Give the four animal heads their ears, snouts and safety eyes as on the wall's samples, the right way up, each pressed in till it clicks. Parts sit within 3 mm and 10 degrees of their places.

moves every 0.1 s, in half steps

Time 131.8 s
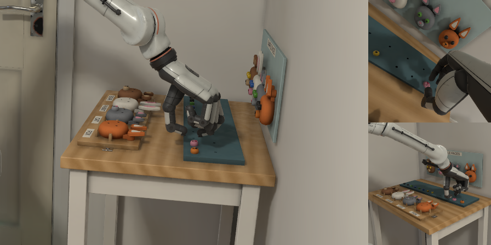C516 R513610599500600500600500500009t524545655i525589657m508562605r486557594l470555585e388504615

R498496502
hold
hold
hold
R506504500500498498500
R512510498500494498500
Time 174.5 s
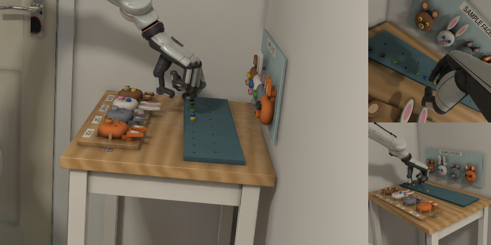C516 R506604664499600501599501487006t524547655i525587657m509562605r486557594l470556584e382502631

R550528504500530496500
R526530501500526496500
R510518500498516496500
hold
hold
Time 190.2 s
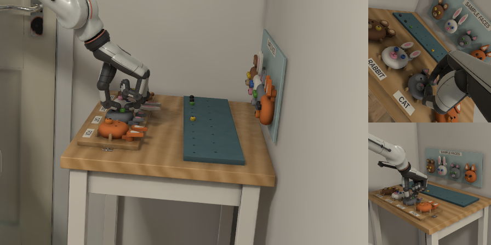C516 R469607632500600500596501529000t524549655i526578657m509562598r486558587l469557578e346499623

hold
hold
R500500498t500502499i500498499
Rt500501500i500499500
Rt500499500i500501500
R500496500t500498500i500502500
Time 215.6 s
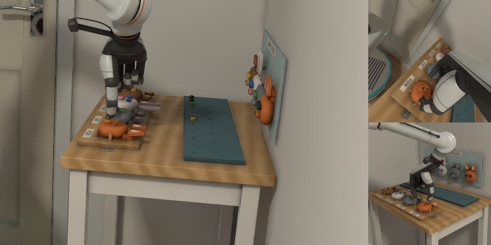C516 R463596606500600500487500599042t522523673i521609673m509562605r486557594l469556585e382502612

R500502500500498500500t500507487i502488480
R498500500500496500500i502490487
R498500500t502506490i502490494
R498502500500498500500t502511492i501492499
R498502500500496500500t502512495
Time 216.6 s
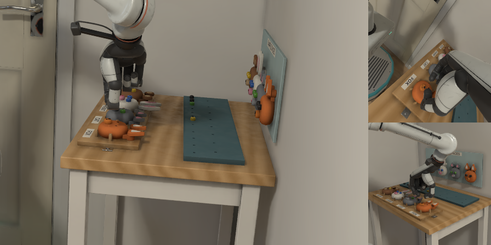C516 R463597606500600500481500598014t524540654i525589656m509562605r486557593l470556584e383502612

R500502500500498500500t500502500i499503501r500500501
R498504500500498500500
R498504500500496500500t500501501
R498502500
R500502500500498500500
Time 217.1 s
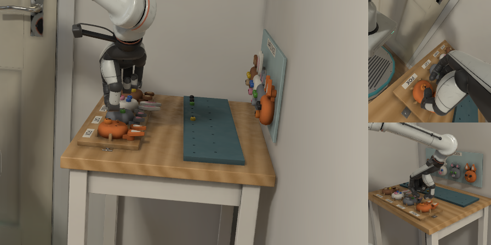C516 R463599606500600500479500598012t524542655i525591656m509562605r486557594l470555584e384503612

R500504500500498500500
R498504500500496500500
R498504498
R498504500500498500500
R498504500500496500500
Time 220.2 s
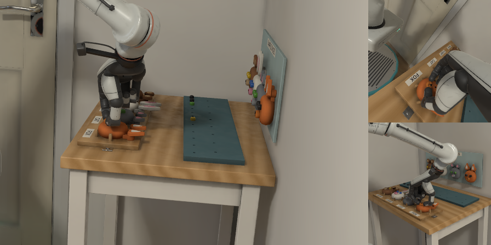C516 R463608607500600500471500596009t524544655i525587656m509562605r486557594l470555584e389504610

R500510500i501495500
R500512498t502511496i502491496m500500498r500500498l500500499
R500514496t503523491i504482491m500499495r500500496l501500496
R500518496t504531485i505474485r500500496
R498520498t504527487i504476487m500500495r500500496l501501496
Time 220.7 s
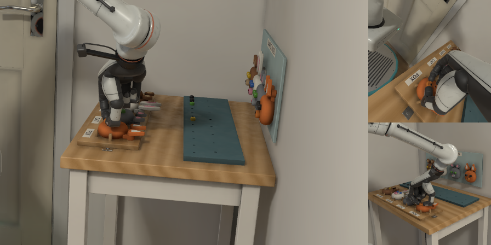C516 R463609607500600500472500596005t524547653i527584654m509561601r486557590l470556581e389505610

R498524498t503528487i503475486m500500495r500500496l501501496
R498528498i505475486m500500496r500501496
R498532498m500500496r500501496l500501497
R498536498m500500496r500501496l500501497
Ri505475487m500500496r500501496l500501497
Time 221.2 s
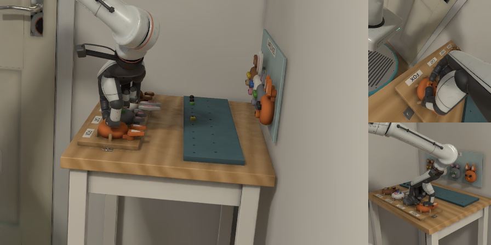C516 R463609607500600500472500596005t524546652i526585653m509561593r486558584l470558575e389505610

Rm500501496r500501496l500501497
hold
Rm500502498r499502498l500501498
R498536496500500500500
R500534496506504504500
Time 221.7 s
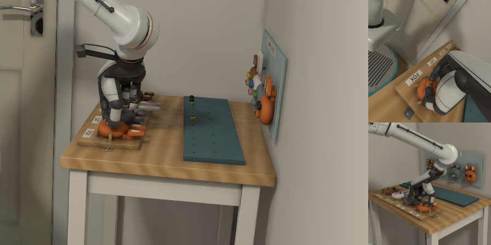C516 R463609607499600501473499596006t524547652i526585653m509563589r486560580l469559572e389505610

R500534496512510506500
R500536496516512507500
R500534496518512509500
R500534498512508506500
Rt506524491r500501499
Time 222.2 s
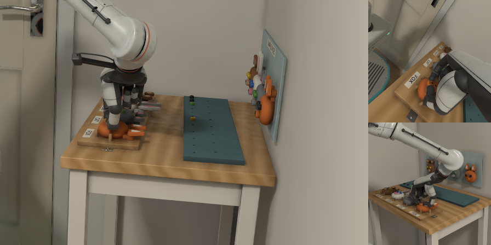C516 R463609607496599512483487598003t522550649i526585654m509564589r486560580l469559572e392507607

hold
hold
hold
hold
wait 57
R496532498t504518495i503480491
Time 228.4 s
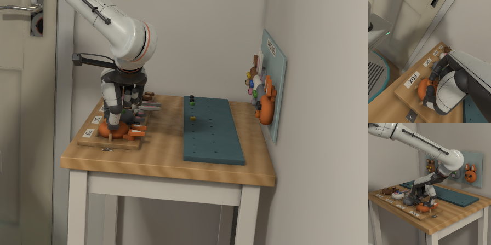C516 R463609607496599512483487598003t522550649i526586654m509564589r486561579l469559572e392507606

Rt501506499i501492498
R496530498t500499500i500499500
R496528500t500498500i500500501
R498526500i500500501
R498522498t501499502
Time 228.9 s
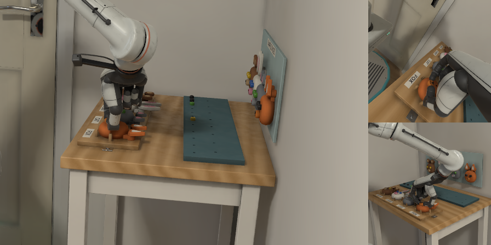C516 R463609607495599512482487598005t521548647i526587653m509564589r486561579l469559572e392507606

R496514498498496500500
R496506498496496498500t501499503
R496498500492494496500i500499502
R498490500488494496500t501500502i500499502
R498488502488492494500
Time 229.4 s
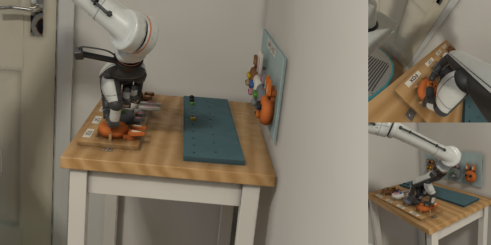C516 R463608606498600505478495597007t522547650i525587655m509564589r486561579l469559572e390505609

R498490502488492494500r501500500l499500500
R498494502492496496500t501502500i501498500
Rt501502499
Ri500498499
Rt500502498r499500500l501500500
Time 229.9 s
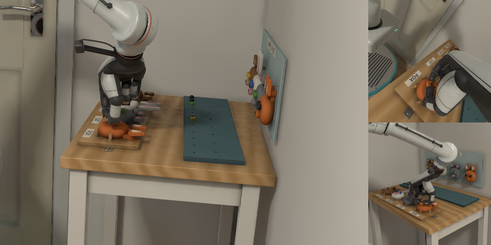C516 R463607606500600500475500597007t523547650i526587656m509564589r487561579l468559572e388504611

hold
hold
Rt500503498i501499498
hold
R498500500500508500500
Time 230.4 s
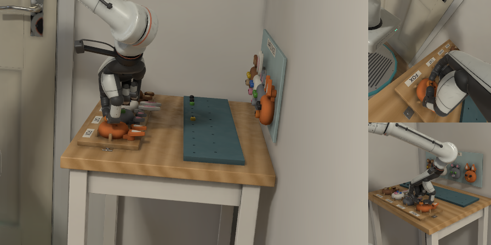C516 R463607606500600500475500597007t522548649i526587654m509564589r486561579l468559572e388504611

R498500500502520500500i500498499
R498500500504528502500
R500500500504528502500i500497499
R500500498504528500500
R498500498502528500500
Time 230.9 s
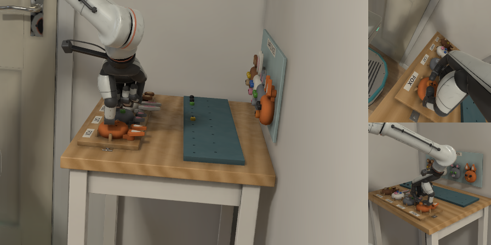C516 R463607606498600503501497600006t522547649i526587654m509564589r486561579l468559572e384503610

R498498500502528502500t500503499
R500498500504528500500
R498500498504528500500
R498498498502526500500t501503500i500497500
R498500500502518500500
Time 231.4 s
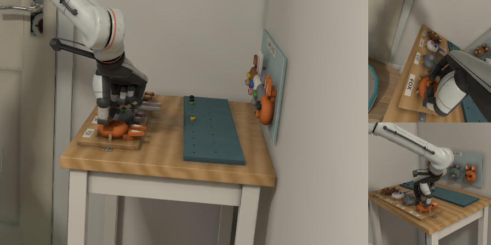C516 R463607606498600507526494596006t522547650i525587655m509564589r486561579l468559572e378501612

R498504502t501504499
hold
R500500500
Rt501505498
Ri501497498
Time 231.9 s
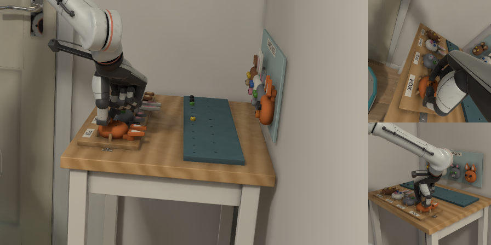C516 R463607606498600507528494596006t522548650i525587655m509564589r486561579l468559572e378501612

Rt501506498i501496498
Rt501501499i501501498
R500502500i500502499
Rt501500499i500502499
hold
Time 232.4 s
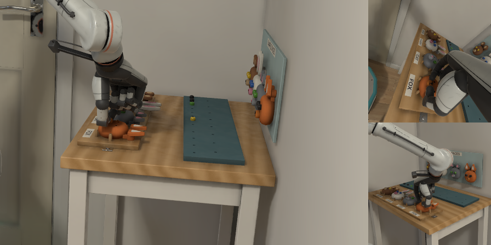C516 R463608606498600507528494596007t523548650i526589653m509564589r486561579l468559572e378501612

Ri499501500
Rt499498500
Rt499496500i500501501
Rt500495502i500503502m500499506r500500504l501498505
Rt501497504i499502502m500498510r500498505l501498504
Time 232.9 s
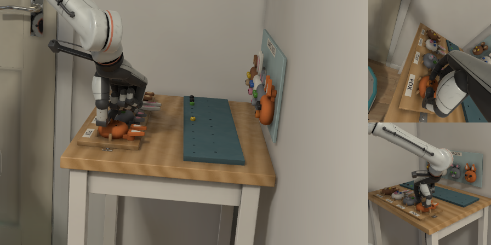C516 R463608606498600507528494596012t522544651i525592655m509563593r486560582l469558574e378501612

R498498500t502493504i499505502m500498510r500497510l501498508
R498496500t501494503i499504501m500500508l501499504
R498492502m500500506r500500505
R500486502r500500503l501500502
R500480500498492500500r500500503
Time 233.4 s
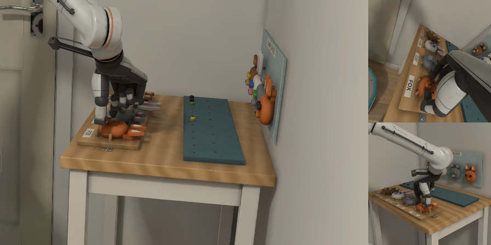C516 R463606606498600507527494596020t523537654i524596656m509561605r486558592l470556581e377501612

R498474500494480498500l500500502
R498482504492474496500l500500503
R500492508490472496500m500501501r500499501
R500500506494480498500
R500498502498492500500l501499501
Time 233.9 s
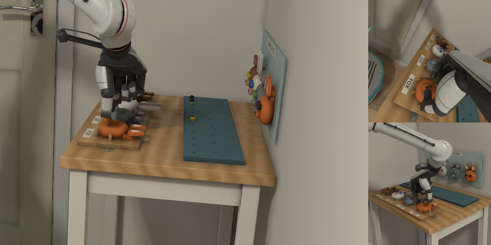C516 R463603607501600500507500600020t524537654i524596656m509562606r486557594l469556584e378501613

hold
hold
R498502500t500501500i500499500
Rt501505500i501495500
R498502500500498500500
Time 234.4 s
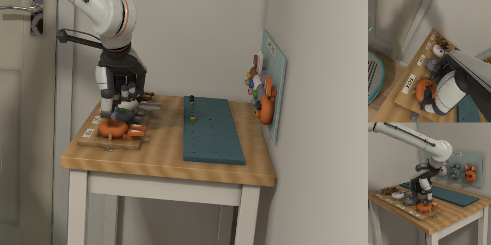C516 R463603607500600500507500600016t524540654i524593656m509562606r486557594l470555585e378501613

R498502502i501495500
R498502502i500495500
R498502500500498500500t500501500i500495500
R498502500t500502500i500495500
Rt500503500i501495500
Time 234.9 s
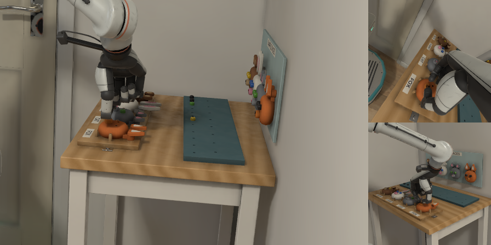C516 R463604607500600500505500600009t524543655i525586657m509562606r486557594l470555585e379501613

R498502500t500504500i501495500
R498502500500498500500t500504500i501495500
Rt500504500i500496500
R500500502t500504500
R500508500t500504500
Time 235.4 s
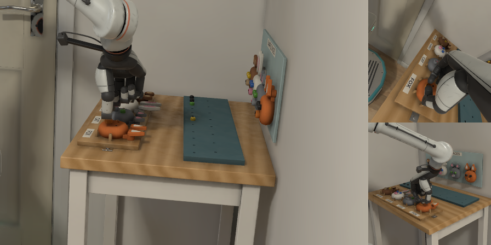C516 R463604607500600500504500600000t524550655i526580657m509562606r486557594l470555585e379501613

R500518500t500504500
R498522500t500499500
R498528500t501506497i501493497m500500498r500501498l500501498
R498534498t502514493i503486493m500499495r500500496l500500496
R498536498t503522490i504480489r500500496l501500496
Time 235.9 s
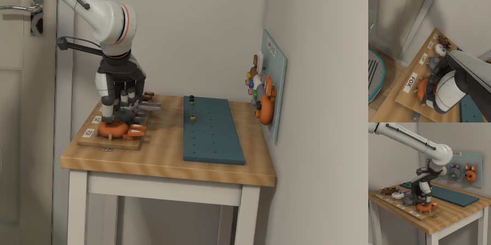C516 R463607607501600500505500600000t525553651i528575652m509562602r486557591l470556582e380501612

Rt504525488i504478488m500500495r500500496l501501496
Rt504525489m500500495r500500496l501501496
R500530500t503521491i503483491m500500496r500500496
Rt503520492i503484492m500500496r499501496l500501497
R500526500t503519493i503485493m500500497r499500497
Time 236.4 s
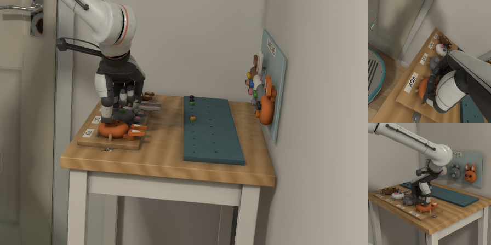C516 R462607607501600500504500600000t525556649i528572650m509562595r486557585l470557576e380501612

R500508500t502512496i501492497m499500500r499500500l501500500
R502488502500502502500t501500502i499504503m499500507r500500503l500500504
R504482504500516500500t500491504i498513505m500500506r500502507l500499505
R508480508500530500500t500490504i498514505m500500504r500501506
R515486516500536500500m500500503r500500506l500500502
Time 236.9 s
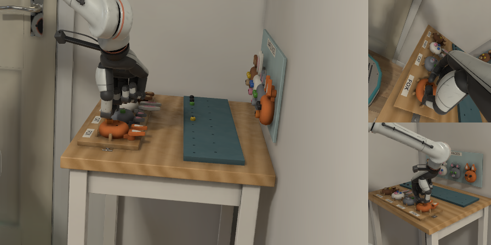C516 R464604608499600500519500598003t525548654i526585657m509561601r486558591l469556581e377501614

R525492525500538500500i499503501m500500503r500500503l500500502
R533494533500538498500m500500503r500500502l500500502
R537496537500538498500m500501503l501500502
R541496541500538496500l501499502
R544496545500536496500
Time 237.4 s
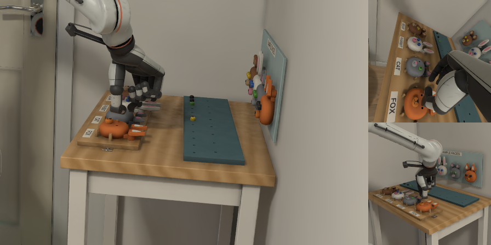C516 R474603618499600500552501585006t525546655i525587657m509562605r486557594l470556584e372499617

R546498544500536496500
R546498544500538496500
R546498544500538496500
R546496544500538496500
R546498544500538496500
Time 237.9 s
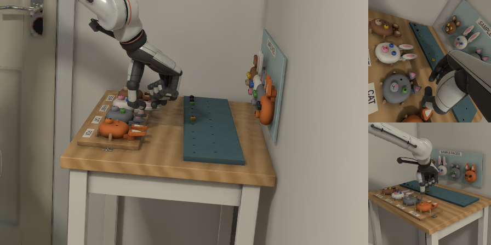C516 R487603629498600500579501561006t525547655i525587657m509562605r486557594l470556584e371499620

R546498544500538496500
R546498544500536496500
R546498544500536496500
R543498543500534496500
R541496543500534496500
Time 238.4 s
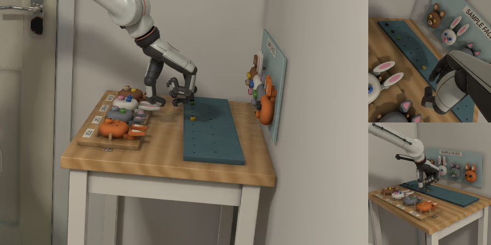C516 R499603641499600500595501531006t525547655i525587657m509562605r486557594l470556584e374499623

R539498539498532498500
R539502539498530498500
R539504539500532498500
R537508537500532496500
R533512533498532496500
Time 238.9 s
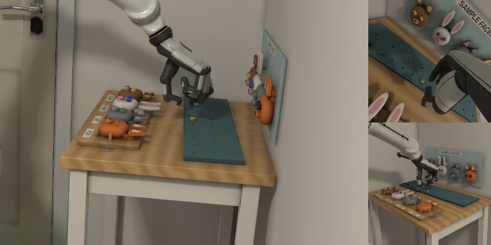C516 R510605651499600501600501501006t525547655i525587657m509562605r486557594l470556584e382501627

R527518527498534498500
R521520519500536498500
R514520512500538498500
R506516506498534498500
R502508502498520498500
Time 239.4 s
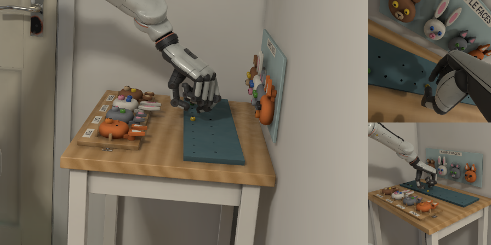C516 R514610655500600500595500469006t525547655i525587657m509562605r486557594l470556584e390505632

hold
hold
hold
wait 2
R496498498
hold
